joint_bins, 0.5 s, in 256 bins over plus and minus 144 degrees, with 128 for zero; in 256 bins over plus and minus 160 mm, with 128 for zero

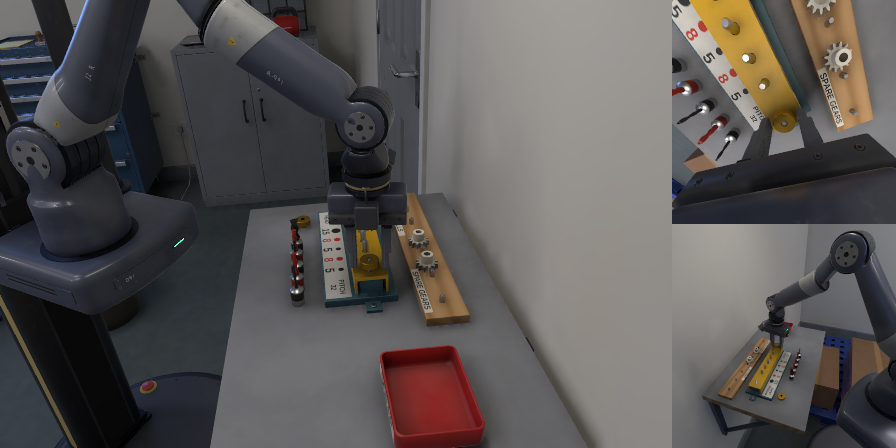R joints -12 47 77 0 56 82, 555 106 67, -1 0 -100, 94 34 -1, 38. Torso joints 531. Base. Camera 815 -479 502, -41 76 -50, 90 44 -7

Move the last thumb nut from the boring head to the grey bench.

128 128 128 128 128 179 88 128 128 128 128
